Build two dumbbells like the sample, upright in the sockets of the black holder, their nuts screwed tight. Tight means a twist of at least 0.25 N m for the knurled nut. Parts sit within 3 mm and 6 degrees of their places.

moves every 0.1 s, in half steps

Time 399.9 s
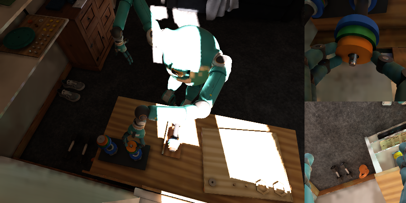C561 R435747482500600501582500442126t500425646i512574647m488574647e462663546 L462728309469585458589511456044t500531645i512467646m488472646e551696345

L500502500
hold
Lt500482496i500518496m500513497
Lt500494499i500506499m500504499
Lt500501500i500499500m500499500
Lt500502500i500498500m500497500
Lt500503500i500497500m500496500
Lt500504500i500496500m500495500
Lt500508500i500492500m500487501
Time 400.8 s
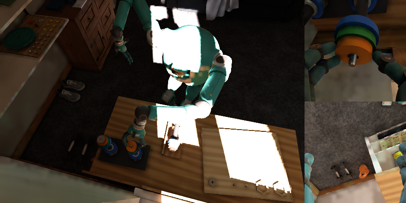C561 R435747482500600501582500442126t500425646i512574647m488574647e462663546 L462728309469585458589511456053t500536645i512462647m488468646e551696345

Li500495500m500486501
Li500498500m500491500
L500500500t500502500m500498500
Lm500501500
Lm500502500
L503498501
L510484511
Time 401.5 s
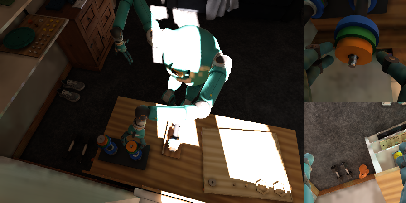C561 R435747482500600501582500442126t500425646i512574647m488574647e462663546 L462729309469585458589510456065t500541645i512459647m488459647e552696345

L521470522501498502500
L540466529503494503500
L559476530508486504500
L574500512513472506500
L582528493518458509500
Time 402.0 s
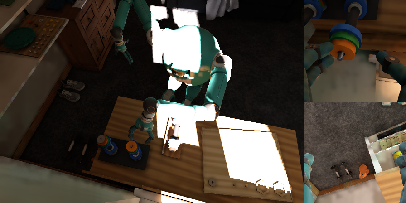C561 R435747482500600500582500442126t500425646i512574647m488574647e462663546 L475723315471586459593516467065t500541645i512459647m488459646e563696340

L580550474521446512500
L577558465524438515500e555532483
L573560462524436515500
L575560461524434515500
L575558461524434513500
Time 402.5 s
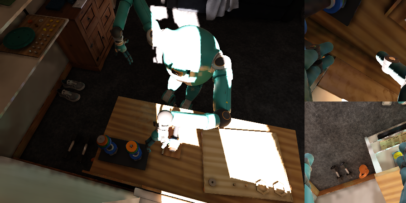C561 R435747482501600501582500442126t500425646i512574647m488574647e463663546 L496738307481591464592530527065t500541645i512459647m488459646e578705335

L575556459521434512500
L575556459519434512500
L577554458518434510500
L578552458518434510500
L578550458518434509500e546516503
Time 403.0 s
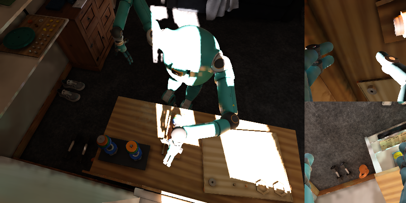C561 R435747482500600500582500442126t500425646i512574647m488574647e463663546 L515752297489596472558529576065t500541645i512459647m488459646e592714335

L580548457518432509500
L580544457518432509500
L582542456517432507500
L584538456515432505500
L586536455514432504500
